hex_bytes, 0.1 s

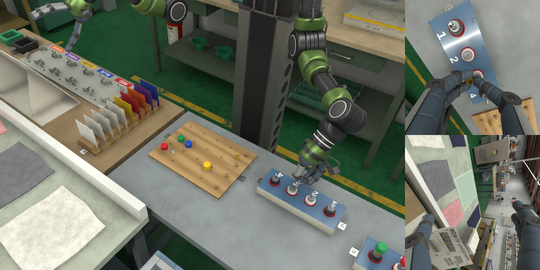R -480 495 993, -71 44 -55, -35 -90 -27, 126, tips 0 -75 146, 12 74 147, -12 74 147. L 297 790 629, -1 100 0, -91 -1 -41, 0, tips 0 9 145, 12 -7 146, -12 -9 147. Base. Camera 897, -1 69 72, 100 1 0

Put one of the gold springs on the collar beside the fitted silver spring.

8048017FD80080080000080080080080080080080080080083A7EC812800800800FFF800800800800800800800800800800800800
